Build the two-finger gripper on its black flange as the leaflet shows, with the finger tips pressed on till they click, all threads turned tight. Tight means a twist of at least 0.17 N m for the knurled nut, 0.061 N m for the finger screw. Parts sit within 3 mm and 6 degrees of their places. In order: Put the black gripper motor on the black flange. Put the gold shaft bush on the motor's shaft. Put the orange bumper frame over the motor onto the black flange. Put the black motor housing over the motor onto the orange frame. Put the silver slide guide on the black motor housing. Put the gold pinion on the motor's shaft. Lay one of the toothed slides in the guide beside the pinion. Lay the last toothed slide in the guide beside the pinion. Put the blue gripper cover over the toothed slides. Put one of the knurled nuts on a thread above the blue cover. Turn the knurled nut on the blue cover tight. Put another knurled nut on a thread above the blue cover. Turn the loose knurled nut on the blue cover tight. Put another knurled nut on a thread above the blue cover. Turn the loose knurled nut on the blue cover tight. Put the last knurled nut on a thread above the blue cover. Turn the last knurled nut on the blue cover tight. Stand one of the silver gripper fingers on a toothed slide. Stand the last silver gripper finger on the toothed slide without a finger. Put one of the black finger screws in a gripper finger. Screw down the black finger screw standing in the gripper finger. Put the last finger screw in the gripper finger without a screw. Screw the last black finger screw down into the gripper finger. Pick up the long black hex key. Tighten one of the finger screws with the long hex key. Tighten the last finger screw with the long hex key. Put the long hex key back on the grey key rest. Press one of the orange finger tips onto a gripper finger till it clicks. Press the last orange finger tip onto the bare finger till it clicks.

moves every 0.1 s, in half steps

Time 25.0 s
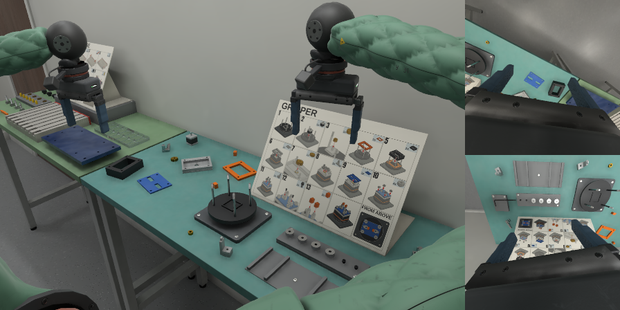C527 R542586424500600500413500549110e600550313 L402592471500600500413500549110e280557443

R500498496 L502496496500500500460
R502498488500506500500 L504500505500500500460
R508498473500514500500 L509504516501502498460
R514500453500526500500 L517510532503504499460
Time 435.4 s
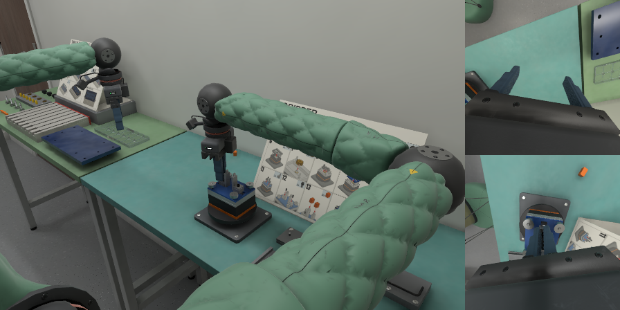C527 R485632465500600500539500592007e571583372 L406611522500600500473500596088e297561456

R504498502500606500500
R504496500501602498500
R505496498501594498510
R504496497500566500506
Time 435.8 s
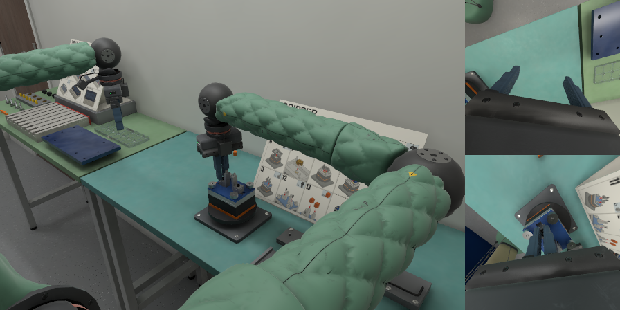C527 R486632466501600500595500531007e571585372 L406611522500600500473500596088e297561456

R501496498500528500500
hold
hold
hold
hold
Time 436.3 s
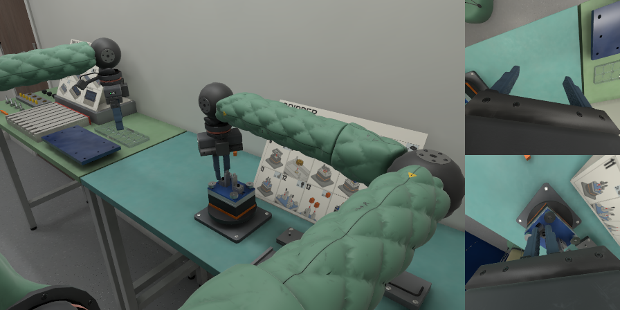C527 R486632466501600500598500519013e570585372 L406611522500600500473500596088e297561456

hold
R500496496502456501500
R497496494502410501500
R495498493500394500500
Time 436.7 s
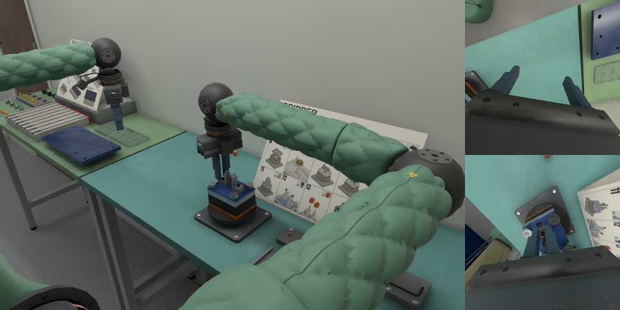C527 R486632466500600500587500549013e571585372 L406611522500600500473500596088e297561456

R495498493500392500500e493490508
R497496494500404500500e494494506
R498496495500422500487
R500500496499452502500
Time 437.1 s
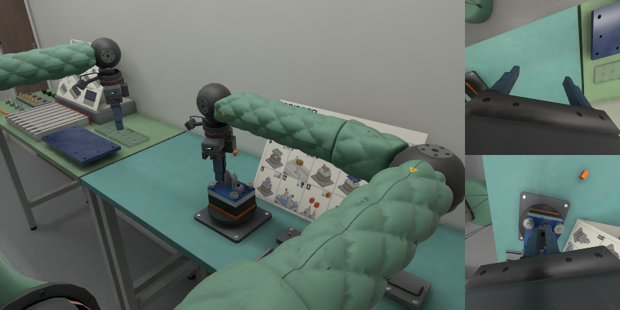C527 R485631465500600500534500594013e571583372 L406611522500600500473500596088e297560456

hold
R502498496500496500500
hold
R501498498500528500500
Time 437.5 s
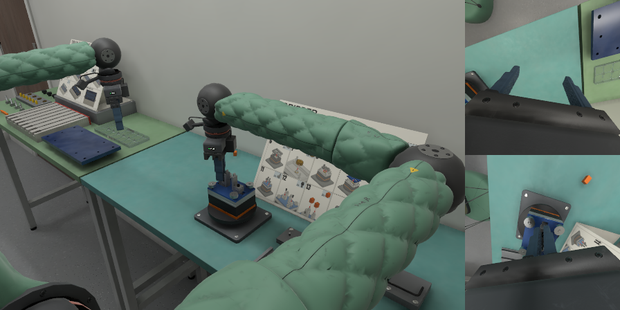C527 R485632465500600500528500596007e571583372 L406611522500600500473500596088e297560456

R502498501500572500500
R504498502500600500500
R504498500501610498500
R504498500501598498500
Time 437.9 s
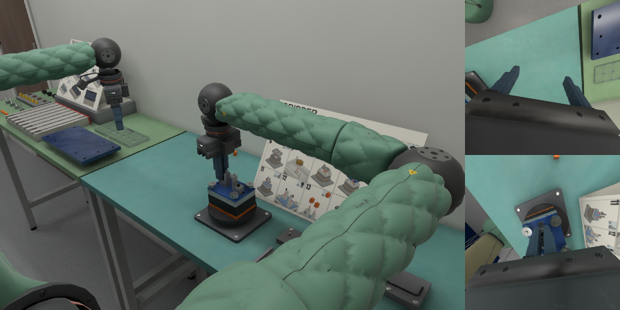C527 R486632466501600500584500554007e571584372 L406611522500600500473500596088e297560456

R503498499500570500500
R501498498500542500510
R501498498500518500506
hold
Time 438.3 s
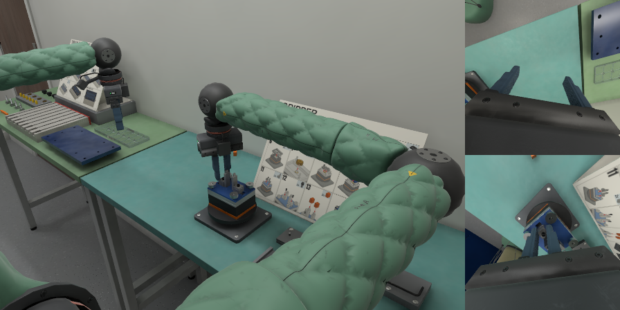C527 R486632466501600499596500529017e570585373 L406611522500600500473500596088e297561456

hold
R500496496502500501500
hold
R500496496500486500500
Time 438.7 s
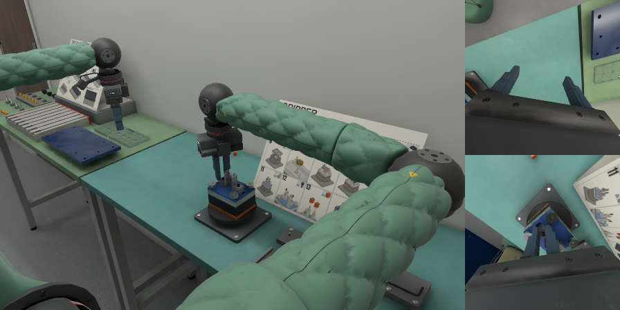C527 R486632466500600500596500529013e571585372 L406611522500600500473500596088e297561456

R497496496500446500500
R496496495500410500500
R497496494500394500500
R497496494500392500500
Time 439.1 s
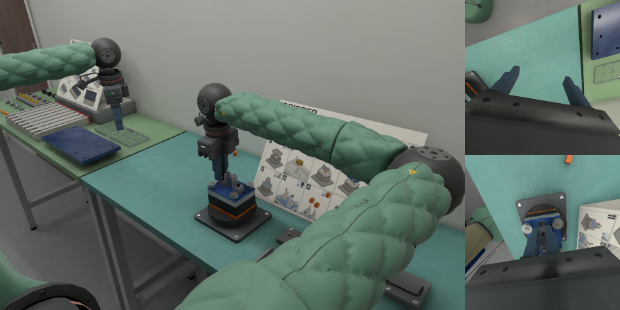C527 R485632466501600500557500582013e571584372 L406611522500600500473500596088e297561456

R497498494500416500500
R498498495500448500487
R500498496499474502500
hold
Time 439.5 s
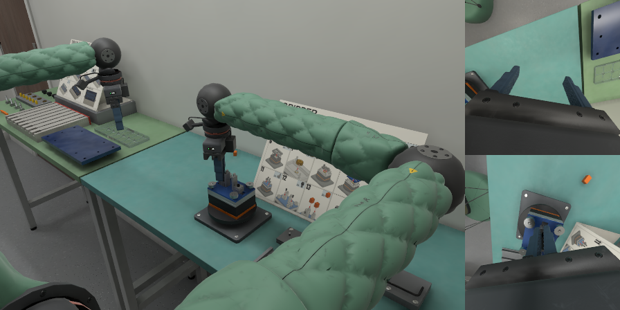C527 R485632465500600500526500597007e571583372 L406611522500600500473500596088e297560456

hold
R502496496500504500500
R503496499501536498500
R502496501501578498500
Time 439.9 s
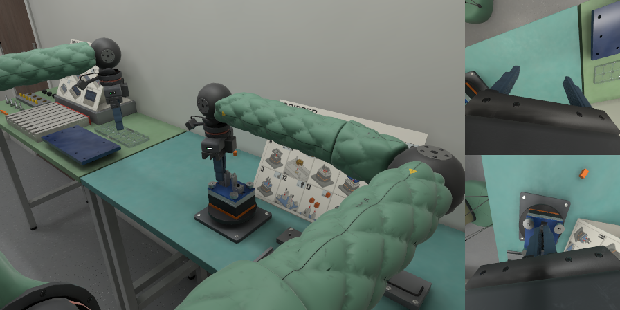C527 R485632465500600500536500593007e571583372 L406611522500600500473500596088e297561456

R504496502500602500500
R504498500502606501500e494506506
R504496500502594501500
R504496497500564500500
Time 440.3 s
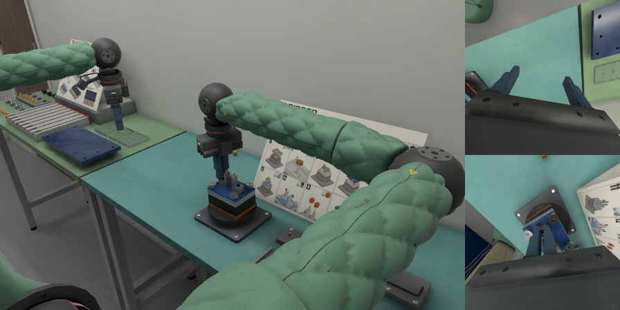C527 R486632466500600500592500539007e571584372 L406611522500600500473500596088e297561456

R502498496500538500510
R500498496500516500506
hold
hold
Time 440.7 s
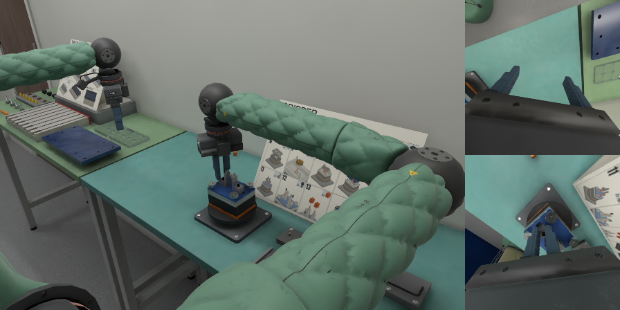C527 R486632466500600500596500528013e571584372 L406611522500600500473500596088e297561456

R499496497500478500500
R497496496500436500500
R496496495500404500500
R497498494500392500500
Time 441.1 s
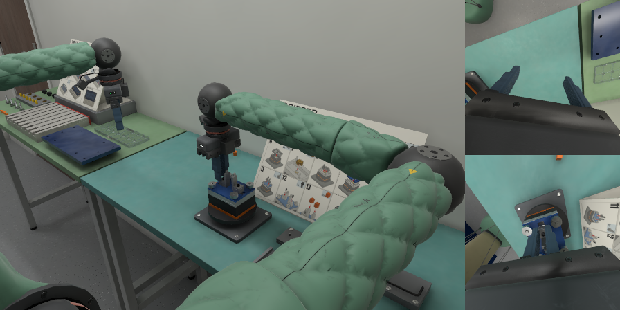C527 R485632466500600500570500571013e571583372 L406611522500600500473500596088e297561456

R497498494500398500500
R499498493500422500500
R498496495500452500487
R500496496500476500500
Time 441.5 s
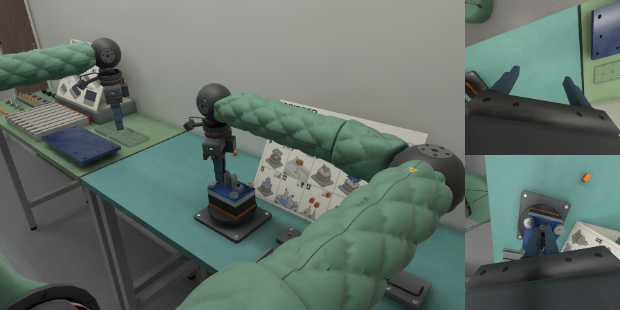C527 R485632465501600500526500596007e571583372 L406611522500600500473500596088e297561456

hold
hold
R501498498500508500500
R503498499500546500500
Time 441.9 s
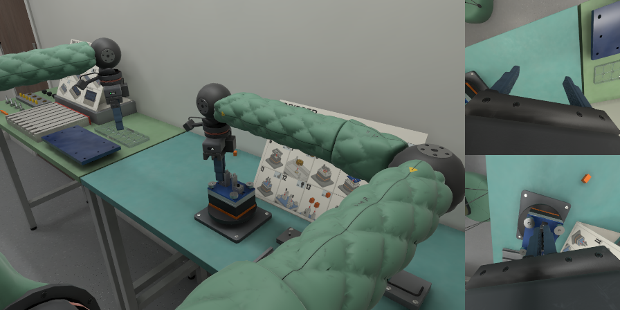C527 R485632465501600500531500595007e571583372 L406611522500600500473500596088e297561456

R504496502500586500500
R504498502502604501500
R504498500502608501500
R505496498500590500500
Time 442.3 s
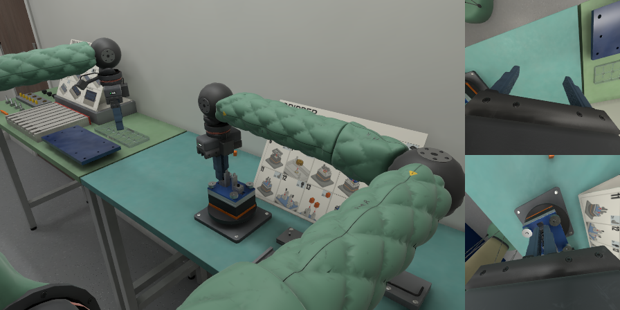C527 R486632466500600500588500547007e571584372 L406611522500600500473500596088e297561456

R503498499500558500510
R501498498500530500506
R499496497500510500500
hold
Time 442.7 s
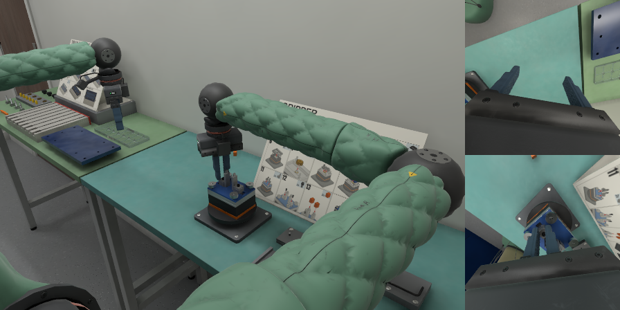C527 R486632466500600500596500529013e570585372 L406611522500600500473500596088e297561456

hold
hold
R500498496500456500500
R497498494500410500500
R495496493500392500500
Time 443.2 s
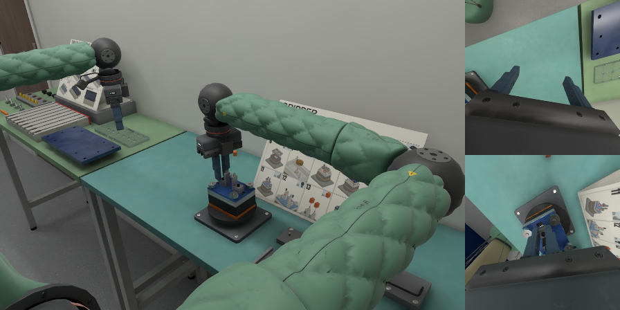C527 R486632466500600500581500558013e570584372 L406611522500600500473500596088e297561456

R497496494500394500500
R498496495500412500500
R498498495499444502487
R500498496499474502500
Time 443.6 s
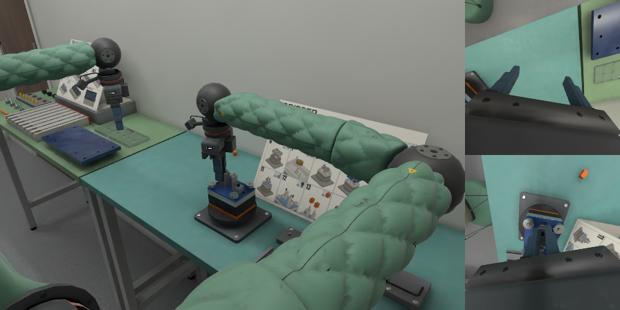C527 R485631465500600500532500595013e571583373 L406611522500600500473500596088e297561456

R500498496502490501500
hold
hold
R503496499500528500500
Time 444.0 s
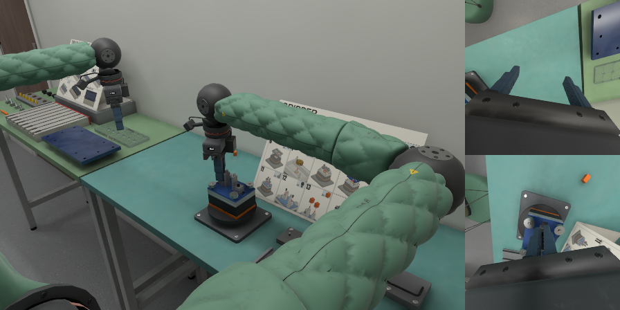C527 R485632465500600500528500596007e571583372 L406611522500600500473500596088e297561456

R504496502500572500500e489500512
R504498502500600500500
R504498500500608500500
R504496500500596500500
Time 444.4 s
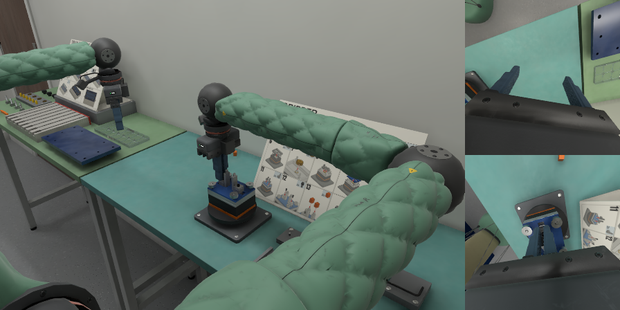C527 R486632466500600500581500559007e571583372 L406611522500600500473500596088e297561456

R503496499500564500500
R501496498500530500510
R500496496500512500506
hold
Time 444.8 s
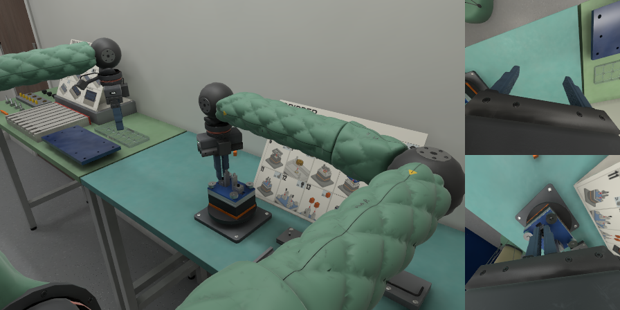C527 R486632466500600499595500531007e570584372 L406611522500600500473500596088e297561456

hold
R501498498502486501500
R499498497502446501500
R496498495500408500500
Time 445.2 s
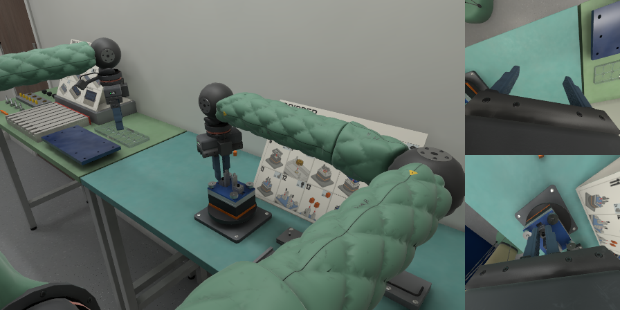C527 R486632466500600500588500547013e571584372 L406611522500600500473500596088e297561456

R495496493500394500500
R496496491500396500500
R499496493500422500500
R500498496500456500487
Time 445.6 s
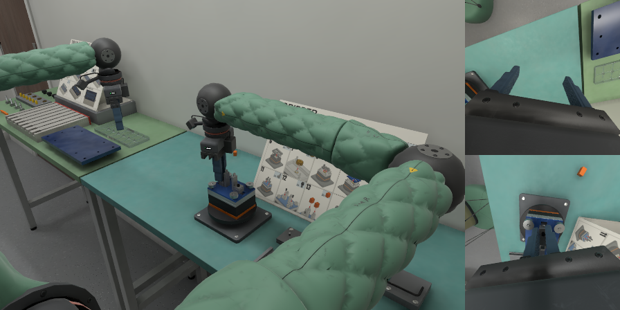C527 R485631465500600500536500593013e571583372 L406611522500600500473500596088e297561456

R500498496500482500500
R499498497500494500500
hold
R501496498500504500500
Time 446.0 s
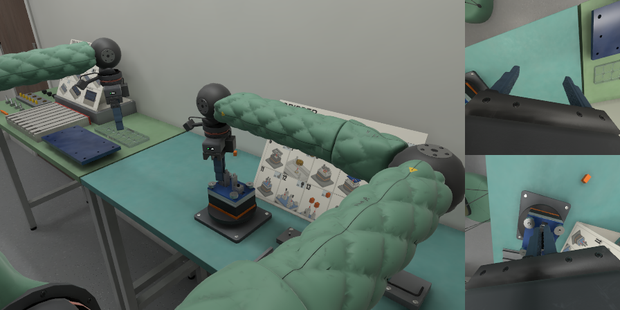C527 R485632465500600500528500596007e571583372 L406611522500600500473500596088e297561456

R503496499500538500500
R502496501500580500500
R504498502500602500500
R504498500502606501500
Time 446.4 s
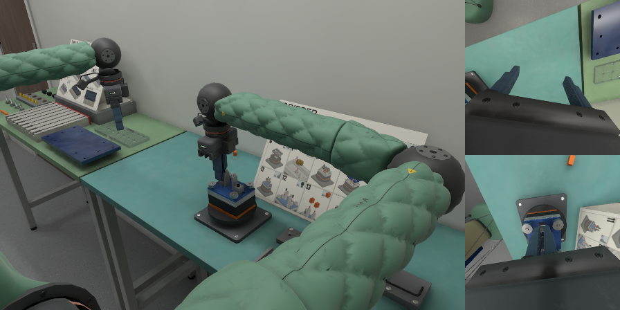C527 R485632466500600499562500578007e570584373 L406611522500600500473500596088e297561456

R505496498502592501500
R504496497500558500500
R501498498500526500510
R499498497500510500506
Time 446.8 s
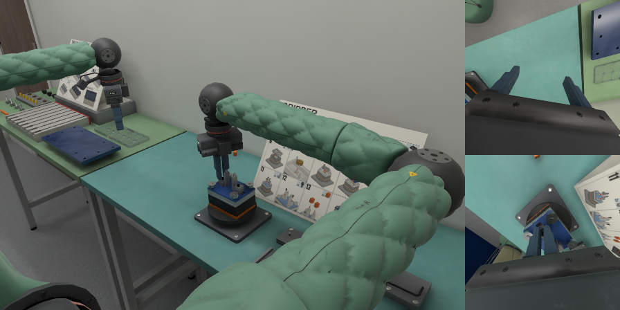C527 R486632466500600500595500532007e571585372 L406611522500600500473500596088e297561456

hold
hold
hold
hold
R500496496500454500500
